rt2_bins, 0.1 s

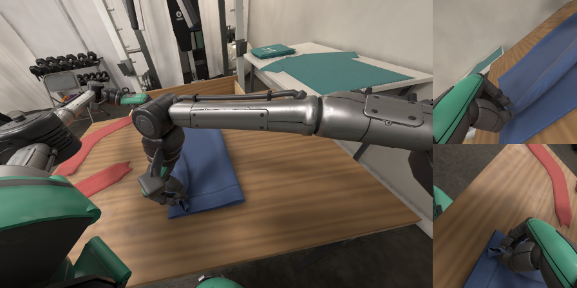R 265 247 875, 21 -27 -94, -59 73 -34, 0, tips 14 40 125, 21 54 125, 4 55 125, -13 49 122, -28 50 109. L 501 594 881, 24 -31 -92, -59 71 -39, 0, tips 18 -37 124, 22 -52 126, 3 -49 126, -13 -47 122, -27 -49 109. Base. Head 31 31. Camera 178 47 1207, 59 45 -68, 51 -85 -12

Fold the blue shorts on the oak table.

0 128 128 127 126 127 128 255 128 128 128 128 128 128 128 128 128 128 128 128 128 128 128 127 129 126 127 127 128 255 128 128 128 128 128 128 128 128 128 128 128 128 128 128 128 128 128 128 128 128
